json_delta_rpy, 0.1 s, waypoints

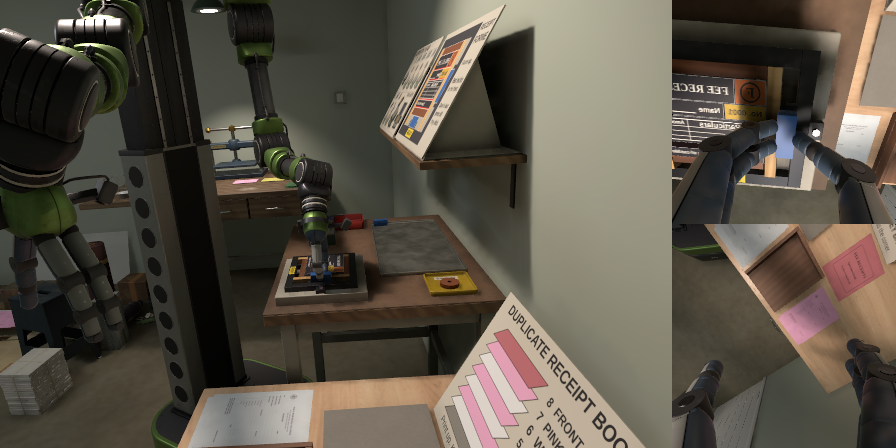R 530 -683 272, 0 0 -100, 100 0 0, 126, tips 0 -75 146, 12 74 147, -12 74 147. L 460 -82 63, -1 3 -100, 48 -88 -3, 15, tips 0 17 145, 12 -14 146, -12 -14 146. Base. Camera 1013 -891 473, -50 82 -29, 86 50 -7

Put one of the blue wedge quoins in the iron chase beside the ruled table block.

{"right": {"position": {"x": -0.3, "y": 0.2, "z": 0.5}, "rotation": {"roll": -0.1, "pitch": -0.1, "yaw": 0.0}}, "left": {"position": {"x": 0.7, "y": 0.1, "z": 0.3}, "rotation": {"roll": 0.0, "pitch": 0.1, "yaw": 0.0}, "grip": 0.00, "thumb": {"thumb_x": 0.0, "thumb_y": -6.0, "thumb_z": -2.0}, "index": {"index_x": 0.0, "index_y": 5.0, "index_z": -1.0}, "middle": {"middle_x": 0.0, "middle_y": 5.0, "middle_z": -1.0}}, "base": {"forward": -0.7, "left": -0.3, "turn_left": 0.0}}
